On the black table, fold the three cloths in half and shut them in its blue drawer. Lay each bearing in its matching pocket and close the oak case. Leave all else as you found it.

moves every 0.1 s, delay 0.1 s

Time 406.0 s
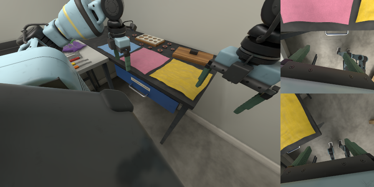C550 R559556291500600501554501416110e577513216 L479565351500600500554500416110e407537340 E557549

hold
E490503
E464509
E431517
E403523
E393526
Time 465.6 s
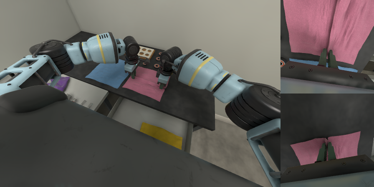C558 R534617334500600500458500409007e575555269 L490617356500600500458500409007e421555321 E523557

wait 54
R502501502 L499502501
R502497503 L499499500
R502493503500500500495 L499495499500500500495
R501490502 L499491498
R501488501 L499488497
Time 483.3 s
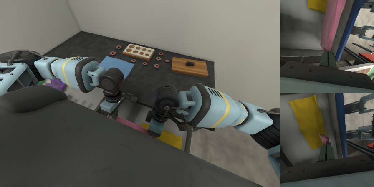C558 R514614265486594468463465414002e594565257 L468614285486594468463465414002e400557313 E523557

R498498493497500501500 L498499493498500501500
R496501488498500501500 L496501489497500501500
R495501485498500501500 L494501486497500501500
R493501483498500501500 L492500483498500501500
R492501482498500501500 L491500481498500501500
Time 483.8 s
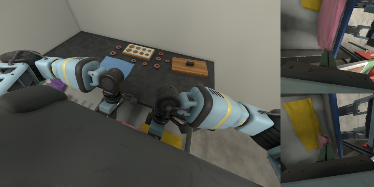C558 R513612260484592463464460416002e595566256 L467612280484591463464459416002e400558313 E523557

R492500481498500500500 L492501481
R493500483498500500500 L492501483499500501500
R494501486e498501501 L493500486
R495501489499500501500 L495500490499500500500
R498500494 L498500494499500500500
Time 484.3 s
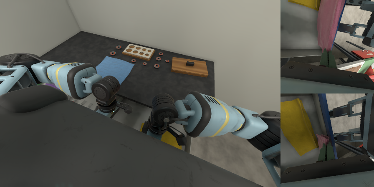C558 R509613251483590460464457417002e593568256 L463613271483590461465457417002e397559311 E523557

hold
L500500500
hold
hold
R500500500
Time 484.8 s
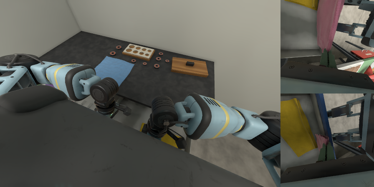C558 R508613250482590460465456417002e593569256 L462613270483590460465457417002e397559311 E523557

hold
hold
hold
hold
hold
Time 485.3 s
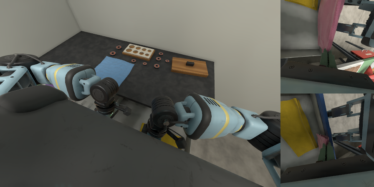C558 R508613250482590460465456417002e593569256 L462613270483590460465457417002e397559311 E523557

hold
hold
hold
hold
hold
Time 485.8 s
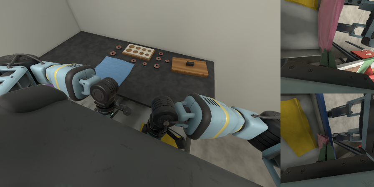C558 R508613250482590460465456417002e593569256 L462613270483590460465457417002e397559311 E523557

hold
hold
hold
R500503501 L500503501
R501507502 L501507502
